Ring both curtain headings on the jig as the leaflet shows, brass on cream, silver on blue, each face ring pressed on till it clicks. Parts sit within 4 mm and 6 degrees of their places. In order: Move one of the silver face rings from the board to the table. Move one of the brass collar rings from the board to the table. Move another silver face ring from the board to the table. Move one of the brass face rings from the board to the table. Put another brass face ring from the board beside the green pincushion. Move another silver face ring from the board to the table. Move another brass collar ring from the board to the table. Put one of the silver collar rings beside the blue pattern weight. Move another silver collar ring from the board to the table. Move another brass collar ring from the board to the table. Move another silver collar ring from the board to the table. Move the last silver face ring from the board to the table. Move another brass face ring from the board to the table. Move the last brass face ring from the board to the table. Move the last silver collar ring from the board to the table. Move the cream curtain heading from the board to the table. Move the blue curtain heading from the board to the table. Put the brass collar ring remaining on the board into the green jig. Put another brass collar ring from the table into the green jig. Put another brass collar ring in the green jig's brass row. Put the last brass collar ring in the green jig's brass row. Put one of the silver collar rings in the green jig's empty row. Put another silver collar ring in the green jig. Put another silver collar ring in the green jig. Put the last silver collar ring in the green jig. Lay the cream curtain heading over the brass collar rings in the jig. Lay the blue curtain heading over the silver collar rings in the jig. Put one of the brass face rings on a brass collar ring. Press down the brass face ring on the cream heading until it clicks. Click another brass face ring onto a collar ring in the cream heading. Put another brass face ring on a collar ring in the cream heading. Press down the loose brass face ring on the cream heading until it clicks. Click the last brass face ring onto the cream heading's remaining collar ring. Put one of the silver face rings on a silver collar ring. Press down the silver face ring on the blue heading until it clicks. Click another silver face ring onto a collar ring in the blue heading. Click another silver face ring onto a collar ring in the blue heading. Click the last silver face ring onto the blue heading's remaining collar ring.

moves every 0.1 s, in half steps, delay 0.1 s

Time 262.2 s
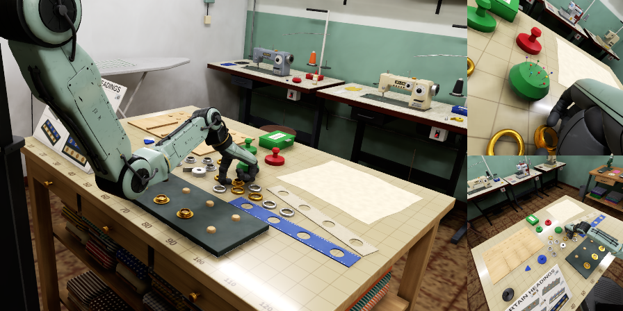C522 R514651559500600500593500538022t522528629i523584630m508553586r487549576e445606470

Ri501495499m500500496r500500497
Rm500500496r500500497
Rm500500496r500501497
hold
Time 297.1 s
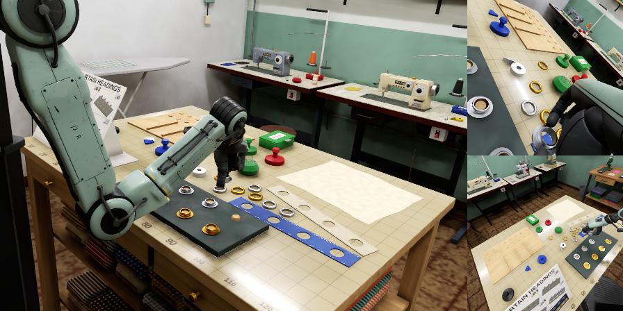C522 R505630514500600501519499598022t522528629i523584631m508554576r487551567e441615441

R533512413497502500500
R527512428
R518510451
R508504479
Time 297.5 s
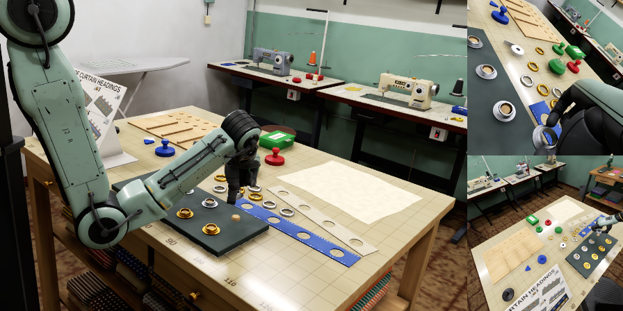C522 R511632497500600501520499598022t522528629i523584631m508554576r487551567e440616436

hold
R500500500
hold
R500512500
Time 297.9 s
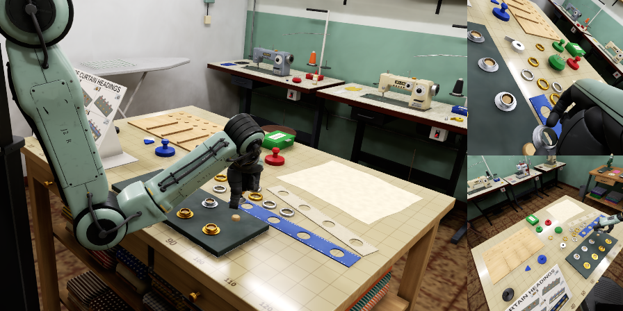C522 R512633495500600500520500598022t522528629i523584631m508554576r487551567e441616436

R498532499
R500544497
R501546498
R500540500
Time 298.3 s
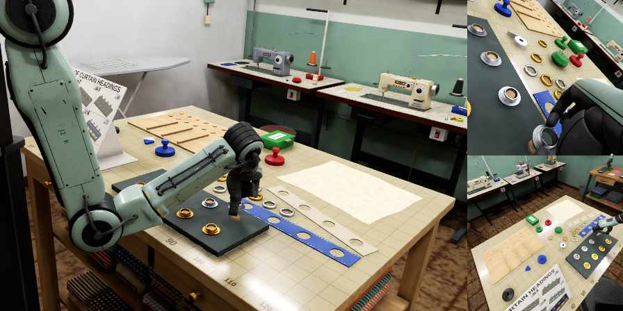C522 R512640495499600500520500598022t522528629i523584631m508554576r487551567e437617435

R498532499
R498520499
R500508500
hold
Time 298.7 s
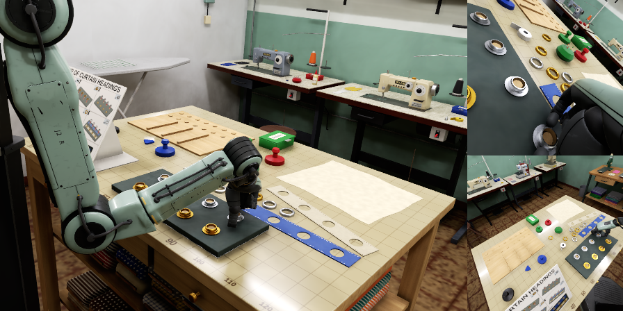C522 R512646495500600500520500598022t522528629i523583630m508554576r487551567e436617434

hold
Rt500502499i500497499
R500500500t500501500i500500501
Rt500499500i500501500
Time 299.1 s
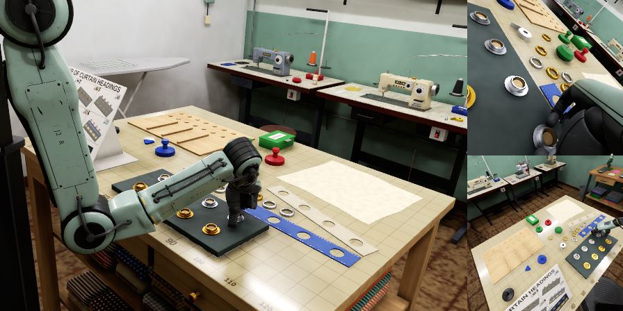C522 R512646495500600500520500598022t523528629i523584630m508554576r487551567e436617434

R500498500i500501500
Rt500498500i500502500
R500492500t500497500i500503500m500499503r500499503
R500464500i500504500m500499507r500499506
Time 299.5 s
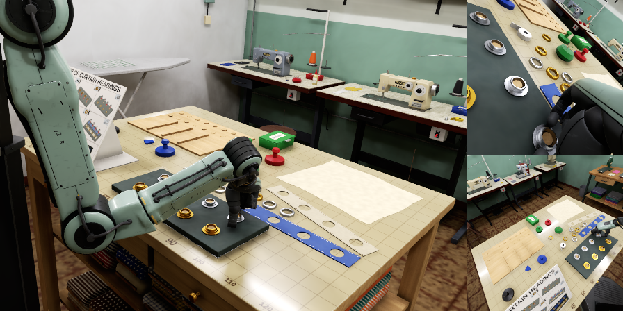C522 R512645495500600500520500598025t522526629i523586630m508554576r487551568e436617434

R500436500r500499506
R500430500i499501500m500500507r500499507
R500440500m500500506r500499506
R500466500m500499506r500499505
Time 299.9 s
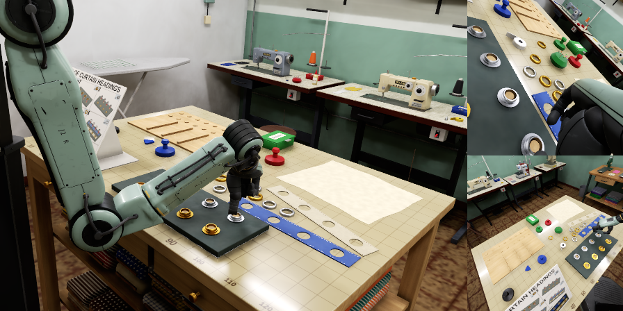C522 R512633495500600500520500598027t522524629i522588630m508553584r487550576e441616436

R502488501
hold
hold
hold
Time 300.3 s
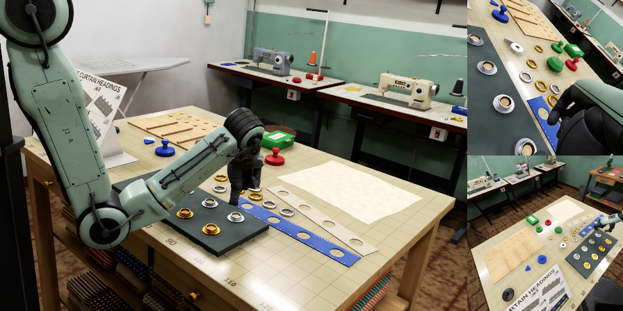C522 R512630495500600500520500598027t522524629i522588630m508552589r487549579e442616437

Rt500498504i499504506
Rt500488514i497515516
Rt500475519i498528518
Rt498468513i499530510
Rt498475504
